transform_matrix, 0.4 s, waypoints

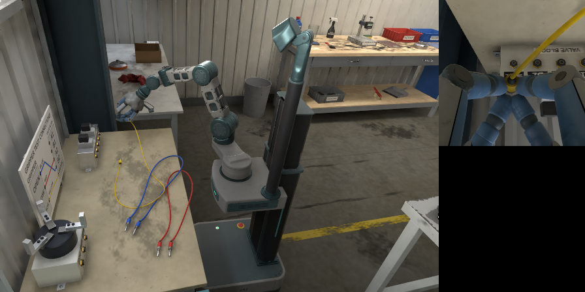R 607 -355 146, 69 2 -72, 49 72 49, 9, tips 0 -19 155, 18 0 155, 0 9 152, -9 0 152. Base. Camera 416 1074 928, -20 -80 -56, -98 19 7
matrix: -0.525 0.492 0.694 0.607 0.695 0.719 0.016 -0.355 -0.491 0.491 -0.720 0.146; gripper: 0.009; thumb: 0.000 -0.019 0.155; index: 0.018 0.000 0.155; middle: 0.000 0.009 0.152; ring: -0.009 0.000 0.152
base: 0.000 0.000 0.000

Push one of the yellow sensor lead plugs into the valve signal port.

matrix: -0.548 0.466 0.695 0.635 0.676 0.736 0.040 -0.359 -0.492 0.492 -0.718 0.140; gripper: 0.000; thumb: 0.000 -0.015 0.153; index: 0.009 0.000 0.150; middle: 0.000 0.006 0.150; ring: -0.006 0.000 0.150
